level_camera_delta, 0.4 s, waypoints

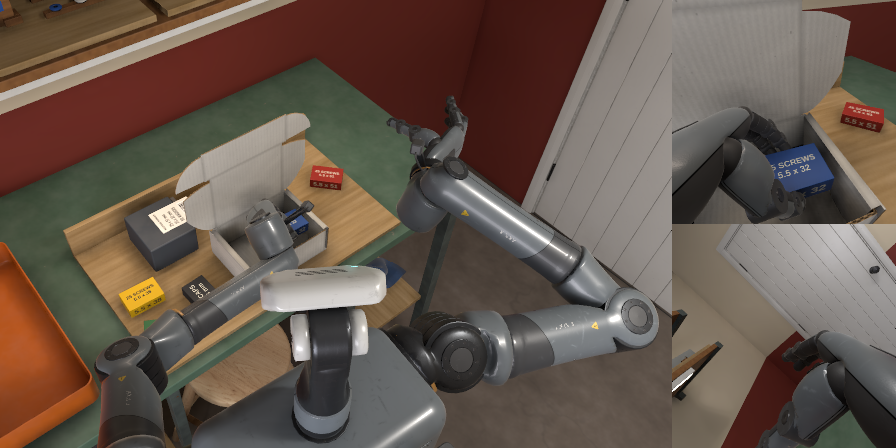R 204 751 914, -40 9 91, 91 -5 40, 96, tips 17 -13 122, 29 106 124, 6 107 125, -18 107 121. L -50 1086 920, 40 85 34, 64 0 -77, 47, tips 16 -15 123, 26 -79 125, 6 -79 124, -13 -42 57. Base. Camera 1167, 5 76 65, 100 -6 0

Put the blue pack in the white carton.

R500500500 L500541500500500500485t501486498i499508499m500506499r500500500 B500500500
